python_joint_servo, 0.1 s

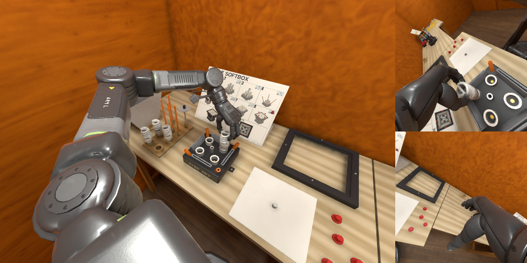R joints 101 59 -52 119 -96 109 -125, 392 -257 1212, 0 0 -100, 100 0 0, 96, tips 15 -12 123, 21 106 124, 4 106 125, -13 107 122, -28 104 102. L joints 98 65 -104 88 129 -70 -78, 447 311 951, 1 0 -100, 1 100 0, 34, tips 15 -21 124, 24 -71 125, 6 -70 125, -10 -42 56, -22 -41 51. Torso joints 301. Base. Head 46 42. Camera 66 60 1396, 48 53 -69, 72 -69 -3
right.servo_j([1.771, 1.028, -0.912, 2.079, -1.670, 1.894, -2.184])
right.gripper.move(0.096)
right.move_thumb(0.015, -0.012, 0.123)
right.move_index(0.021, 0.106, 0.124)
right.move_middle(0.004, 0.106, 0.125)
right.move_ring(-0.013, 0.107, 0.122)
right.move_little(-0.028, 0.104, 0.102)
left.servo_j([1.703, 1.133, -1.810, 1.535, 2.252, -1.215, -1.355])
left.gripper.move(0.034)
left.move_thumb(0.015, -0.021, 0.124)
left.move_index(0.024, -0.071, 0.125)
left.move_middle(0.006, -0.070, 0.125)
left.move_ring(-0.010, -0.042, 0.056)
left.move_little(-0.022, -0.041, 0.051)
torso.move(0.301)
base.move(0.000, 0.000, 0.000)
head.move(0.810, 0.740)

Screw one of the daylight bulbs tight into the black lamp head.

right.servo_j([1.772, 1.027, -0.911, 2.079, -1.668, 1.895, -2.184])
left.servo_j([1.666, 0.964, -1.773, 1.338, 2.271, -1.557, -1.789])
left.gripper.move(0.020)
left.move_thumb(0.016, -0.035, 0.121)
left.move_index(0.023, -0.063, 0.123)
left.move_middle(0.006, -0.061, 0.122)
left.move_little(-0.021, -0.041, 0.051)
